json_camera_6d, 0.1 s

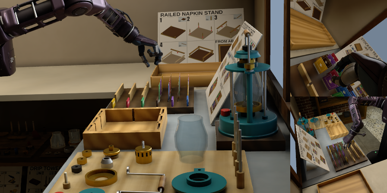R 25 -122 1757, 22 95 20, 95 -26 19, 18, tips 13 24 105, 20 55 106, 5 55 105, -9 33 55, -18 33 50. Base. Camera 1263, -6 -97 -24
{"arm": {"position": [0.025, -0.122, 1.757], "rotation": [-0.234, -0.148, 0.961, 0.946, -0.263, 0.190], "gripper": 0.018, "thumb": [0.013, 0.024, 0.105], "index": [0.020, 0.055, 0.106], "middle": [0.005, 0.055, 0.105], "ring": [-0.009, 0.033, 0.055], "little": [-0.018, 0.033, 0.050]}, "base": [0.000, 0.000, 0.000]}

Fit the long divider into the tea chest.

{"arm": {"position": [0.008, -0.105, 1.752], "rotation": [-0.012, -0.228, 0.974, 0.994, -0.105, -0.013], "gripper": 0.018, "thumb": [0.013, 0.025, 0.104], "index": [0.020, 0.055, 0.106], "middle": [0.005, 0.055, 0.105], "ring": [-0.009, 0.033, 0.055], "little": [-0.018, 0.033, 0.050]}, "base": [0.000, 0.000, 0.000]}
